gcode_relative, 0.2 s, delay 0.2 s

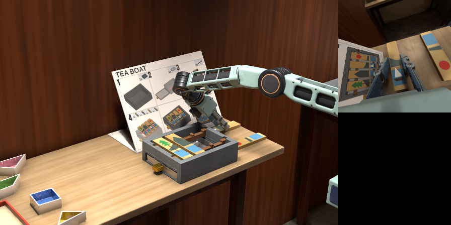R 702 -36 34, -4 -68 -74, -100 6 0, 39. Base. Camera -618 1421 943, 68 -61 -40, -67 -75 1

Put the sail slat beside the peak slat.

G91 G1 X-1.5 Y3.1 Z39.8 A-0.1 B0.0 C1.1 S29.7
